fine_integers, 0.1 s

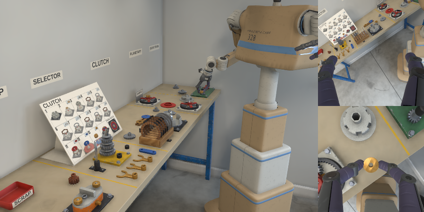R 107 -487 952, 1 -39 -92, -100 -3 0, 24, tips 0 -20 146, 0 20 146. L 246 386 1343, 36 -77 -53, -92 -21 -32, 126, tips 0 75 146, 0 -74 147. Base. Camera 1275 1130 1511, -43 -84 -32, -89 46 0
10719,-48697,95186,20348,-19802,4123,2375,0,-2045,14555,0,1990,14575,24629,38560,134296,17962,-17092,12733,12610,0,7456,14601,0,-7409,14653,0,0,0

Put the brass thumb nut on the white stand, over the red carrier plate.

15084,-46689,95605,23073,-17115,4529,915,0,-814,14075,0,273,13907,24634,38517,134274,17976,-17095,12716,12610,0,7458,14601,0,-7410,14652,0,1,-1
